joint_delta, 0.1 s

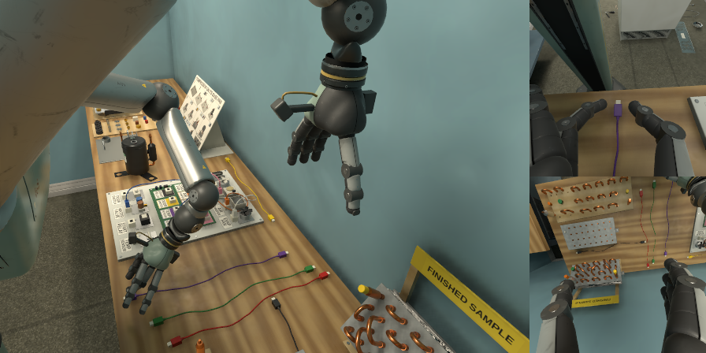R joints 141 20 -127 94 -72 46 65, 540 -148 522, 0 0 -100, 0 100 0, 126, tips 0 -75 145, 23 74 147, 0 74 147, -23 74 147. L joints 68 31 -119 98 -70 17 61, 212 177 67, -71 -1 -70, 5 100 -7, 31, tips 0 25 145, 23 -102 130, 0 -23 147, -23 -102 129. Torso joints 926. Base. Camera 262 -539 807, 34 78 -53, 92 -38 5

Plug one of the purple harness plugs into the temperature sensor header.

L501492493492503505495499t500500500i500500500m500501500r500500500 B500500500
